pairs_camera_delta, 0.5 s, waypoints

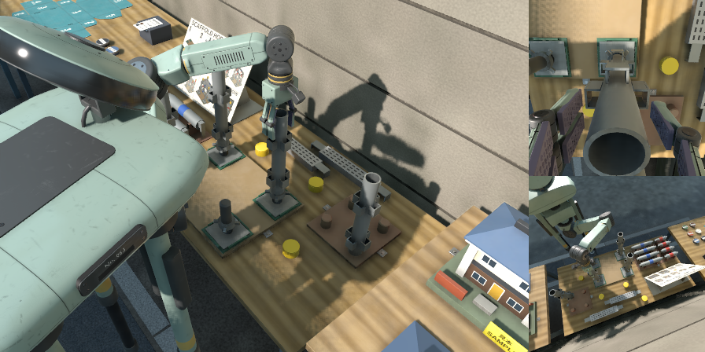R 44 -139 1241, 2 74 67, 78 -43 46, 68. Base. Camera 1770, 0 -72 -69

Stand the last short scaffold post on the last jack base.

position x=+0 y=-41 z=-38 rotation rx=-0.1 ry=+0.0 rz=+0.1 | base forward=+0 left=+0 turn_left=+0.0
